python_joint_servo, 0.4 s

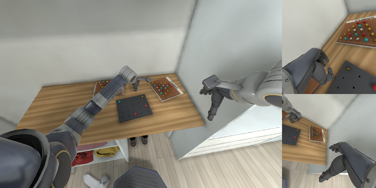R joints 58 94 -55 127 80 -101 64, 390 -181 297, 0 0 -100, 100 2 0, 96, tips 15 -12 123, 21 106 124, 4 106 125, -13 107 122, -28 104 102. L joints 26 52 -57 78 24 -75 32, 626 148 79, 0 1 -100, -100 0 0, 10, tips 17 -29 106, 18 -65 108, 7 -43 74, -10 -40 66, -22 -39 59. Torso joints 561. Base. Camera 111 15 619, 65 13 -75, 19 -98 0
right.servo_j([1.009, 1.645, -0.968, 2.223, 1.392, -1.754, 1.123])
right.gripper.move(0.096)
right.move_thumb(0.015, -0.012, 0.123)
right.move_index(0.021, 0.106, 0.124)
right.move_middle(0.004, 0.106, 0.125)
right.move_ring(-0.013, 0.107, 0.122)
right.move_little(-0.028, 0.104, 0.102)
left.servo_j([0.456, 0.905, -0.993, 1.355, 0.412, -1.309, 0.556])
left.gripper.move(0.010)
left.move_thumb(0.017, -0.029, 0.106)
left.move_index(0.018, -0.065, 0.108)
left.move_middle(0.007, -0.043, 0.074)
left.move_ring(-0.010, -0.040, 0.066)
left.move_little(-0.022, -0.039, 0.059)
torso.move(0.561)
base.move(0.000, 0.000, 0.000)

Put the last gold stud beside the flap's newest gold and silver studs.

right.servo_j([1.009, 1.644, -0.970, 2.223, 1.390, -1.753, 1.123])
left.servo_j([0.467, 0.822, -1.068, 1.380, 0.446, -1.198, 0.444])
left.gripper.move(0.011)
left.move_thumb(0.017, -0.028, 0.106)
left.move_little(-0.021, -0.039, 0.059)
